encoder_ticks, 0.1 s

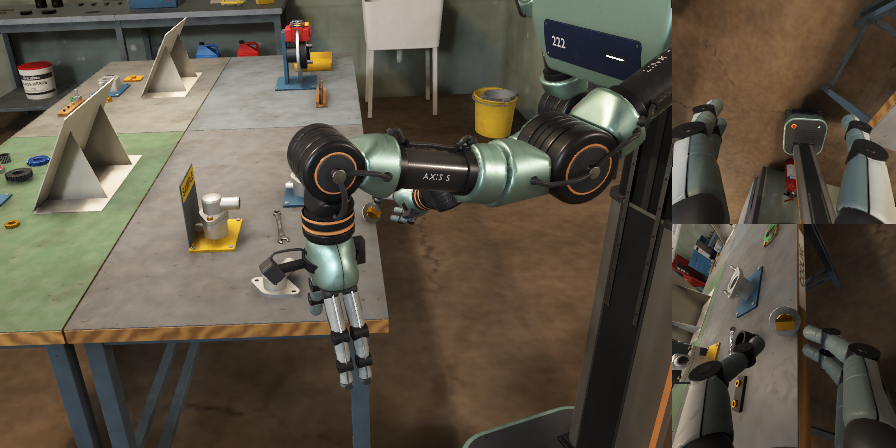R joints -26 -1 97 -65 -69 -123, 292 -431 65, 20 -84 -51, -77 19 -62, 42, tips 0 -30 146, 12 29 146, -12 29 147. L joints 52 0 52 0 -104 90, 657 237 258, 0 0 -100, 0 -100 0, 126, tips 0 75 145, 12 -74 147, -12 -74 147. Torso joints 851. Base. Camera 848 839 745, -28 -84 -46, -94 33 -4
1749,2040,3146,1310,1267,644,42,0,-30,146,12,29,146,-12,29,147,2640,2048,2640,2047,864,3072,126,0,75,145,12,-74,147,-12,-74,147,851,0,0,2048

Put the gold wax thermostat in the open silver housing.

1753,2051,3136,1320,1269,651,42,0,-30,145,12,29,147,-12,29,147,2639,2048,2642,2047,863,3072,126,0,75,145,12,-74,147,-12,-74,147,851,0,0,2048
